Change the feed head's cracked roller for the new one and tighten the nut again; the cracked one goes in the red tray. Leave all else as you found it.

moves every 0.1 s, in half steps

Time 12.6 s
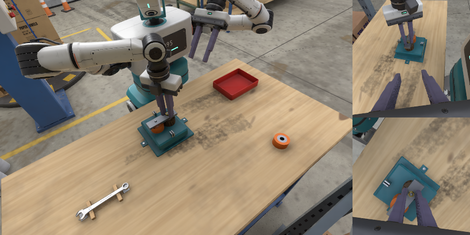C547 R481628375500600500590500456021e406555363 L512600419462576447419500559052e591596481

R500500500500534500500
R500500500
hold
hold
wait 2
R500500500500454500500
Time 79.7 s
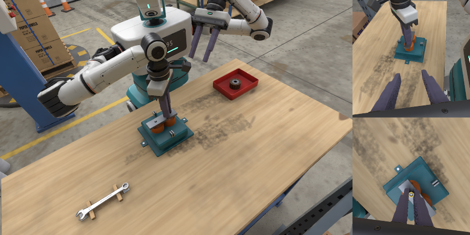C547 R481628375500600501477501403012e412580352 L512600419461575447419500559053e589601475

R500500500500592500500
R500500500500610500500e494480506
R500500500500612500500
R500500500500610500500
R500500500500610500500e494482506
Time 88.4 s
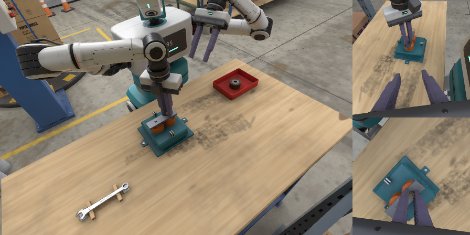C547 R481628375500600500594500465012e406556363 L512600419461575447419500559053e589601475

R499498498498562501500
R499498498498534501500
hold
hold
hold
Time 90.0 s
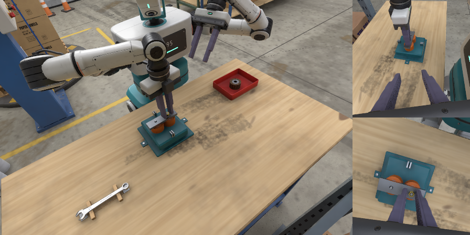C547 R480628375500600500574500567021e407563359 L512600419461575447419500559053e589601475

R500500500500388500500
R500500500500388500500e502516492
R500500500500390500500
R500500500500390500500
R500500500500388500500e505518492
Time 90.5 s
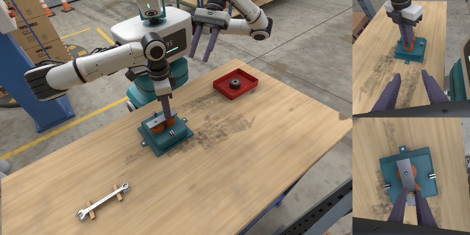C547 R480628375500600500469500595021e408569356 L512600419461575447419500559053e589601475

R502500499500388500500
R500500500500390500500
R500500500500390500500e503516494
R500500500500390500500
R501500502500390500500
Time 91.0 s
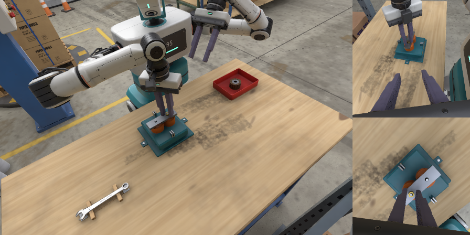C547 R480628375501600500402501520021e409574354 L512600419461575447419500559053e589601475

R500502500500388500500e506516494
R500500500500388500500
R500500500500390500500
R500500500498390501500e509514495
R500500500498392501479
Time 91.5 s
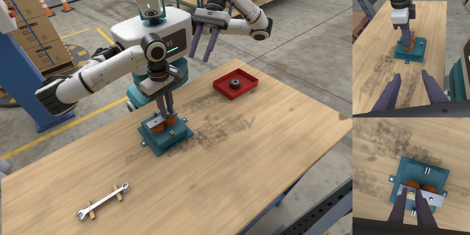C547 R481628375500600501433501425021e411579352 L512600419461575447419500559053e589601475

R500500500500412500500
R500500500500438500500
R500500500500466500500
hold
hold
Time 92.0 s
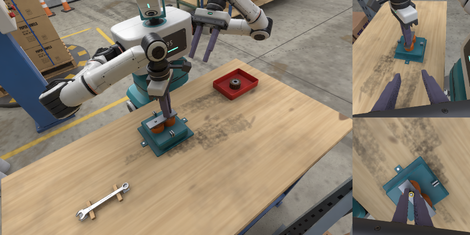C547 R481628375500600501478501403012e412581351 L512600419461575447419500559053e589601475

hold
hold
R497500499500546500500e493486504
R499500498500594500500
R500500500500610500500
R500500500500610500500e492480507
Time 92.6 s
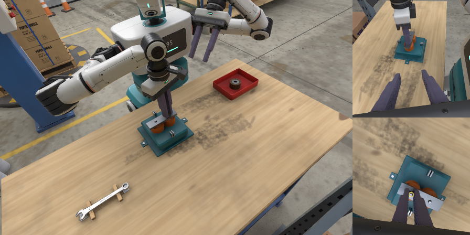C547 R481628375500600500437501422012e411579352 L512600419461575447419500559053e589601475

R500500500500610500500
R500500500500612500500
R500500500500612500500
R500500500500610500500e492480507
R500500500500610500500
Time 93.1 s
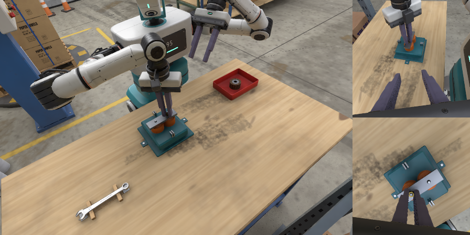C547 R480628375500600500403500525012e409574354 L512600419461575447419500559053e589601475

R500500500500612500500
R500500500500612500500e495480508
R500500500500610500500
R502500499500610500500
R502500499500610500500e496480509
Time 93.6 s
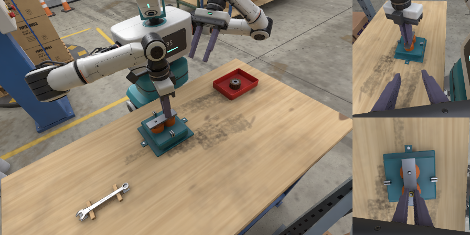C547 R480628375500600500473500596012e408569356 L512600419461575447419500559053e589601475

R502500499500612500500
R502498499499612498500
R502498499499610498500e495478512
R501498497500610500500
R501498497500612500500
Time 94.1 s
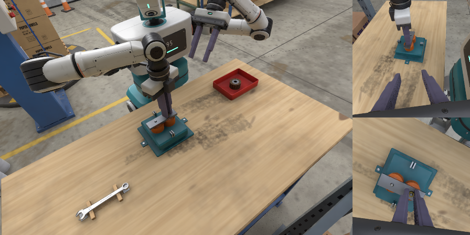C547 R480628375500600500570500571012e407563359 L512600420461575447419500559053e589601475

R501498497498612501500e498474513
R501498497498610501500
R501498497498610501500
R501498497498612501500e499474517
R499498498498608501510
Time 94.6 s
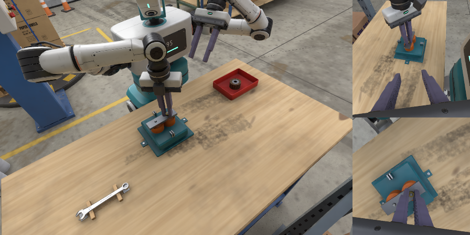C547 R481628376500600501597500475012e407557362 L512600419461575447419500559053e589601475

R499498498498588501509
R499498498498562501500
R499498498500534500500
R500500500
hold
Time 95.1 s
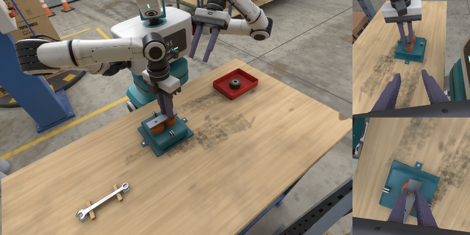C547 R480628375500600500573500431021e406554364 L512600419461575447419500559053e589601475

hold
hold
hold
R500500500500454500500e502504496
R500500500500408500500
R500500500500390500500
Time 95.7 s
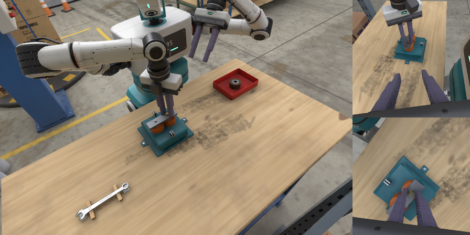C547 R480628375500600500595500469021e407556363 L512600419461575447419500559053e589601475

R500500500500388500500
R500500500500388500500e502520487
R500500500500390500500
R500500500500390500500
R500500500500390500500
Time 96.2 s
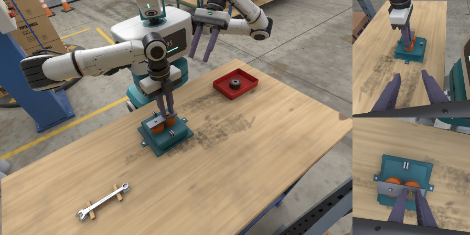C547 R480628375499600500574500567021e407563359 L512600419461575447419500559053e589601475

R499500498499390498500e499518491
R500500500500388500500
R500500500500388500500
R502502499500390500500e502518492
R500500500500390500500
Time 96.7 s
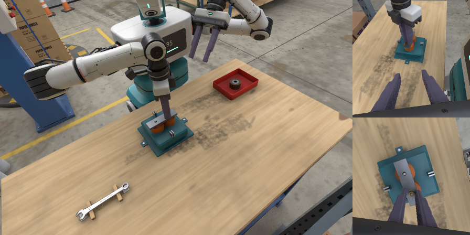C547 R480628375500600500479501598021e408568356 L512600419461575447419500559053e589601475

R501500502500388500500
R500500500500390500500
R500500500500390500500e501514495
R500500500500388500500
R500500500500388500500
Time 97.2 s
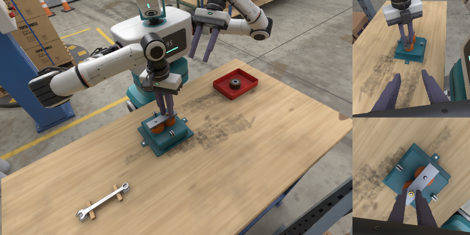C547 R481628375501600500405501530021e409573354 L512600419461575447419500559053e589601475

R500500500500390500500e506516494
R500500500500390500500
R500500500500390500500
R500502500498388501500e509514495
R500500500498388501500
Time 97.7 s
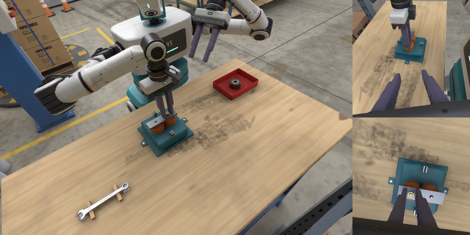C547 R480628375500600500420501441021e411578352 L512600419461575447419500559053e589601475

R501500502500394500479
R500500500500414500500
R500500500500436500500e502504499
R498500501500466500500
R497500499500490500500
